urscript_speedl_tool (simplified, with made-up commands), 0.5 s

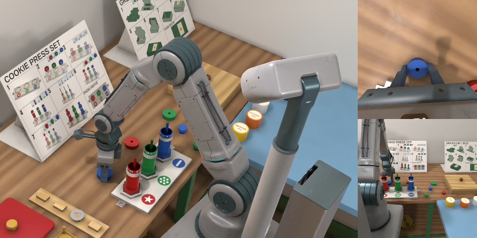R -50 1351 1274, 0 100 0, -1 0 100, 48. Base. Camera 1367, 9 65 75, 99 -13 0

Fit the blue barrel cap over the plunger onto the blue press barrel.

speedl(in_tool([-0.001, 0.008, -0.037, 0.00, 0.00, -0.04]), a=5)
rq_move(157)
set_base([0.000, 0.000, 0.000])
